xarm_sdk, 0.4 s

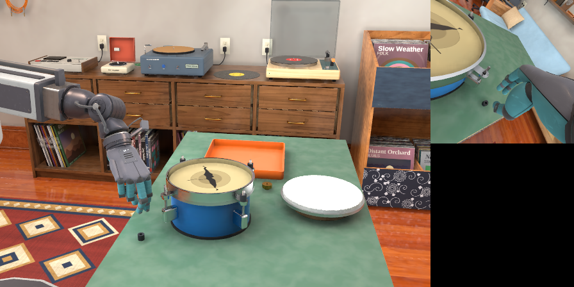R 512 -399 96, 0 1 -100, 34 -94 -1, 25, tips 15 28 122, 24 68 123, 6 68 123, -8 31 78, -18 32 70. Base. Camera 443 -1351 592, 24 91 -35, 97 -25 0
arm.set_servo_cartesian([511.8, -399.4, 95.7, -179.4, 0.0, 20.2])
arm.set_gripper_position(231)
arm.move_thumb(15.2, 27.5, 121.8)
arm.move_index(24.0, 67.7, 123.1)
arm.move_middle(6.0, 68.1, 122.9)
arm.move_ring(-8.5, 31.3, 78.1)
arm.move_little(-18.0, 32.0, 70.1)
base.move(0.0, 0.0, 0.0)

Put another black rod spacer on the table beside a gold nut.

arm.set_servo_cartesian([564.6, -414.4, 186.8, -179.1, -0.3, 44.4])
arm.set_gripper_position(241)
arm.move_thumb(15.2, 26.6, 122.0)
arm.move_index(23.9, 68.1, 123.2)
arm.move_middle(6.0, 68.2, 123.1)
arm.move_ring(-8.5, 31.1, 77.8)
arm.move_little(-17.7, 32.1, 70.6)
base.move(-0.1, 0.1, 0.0)
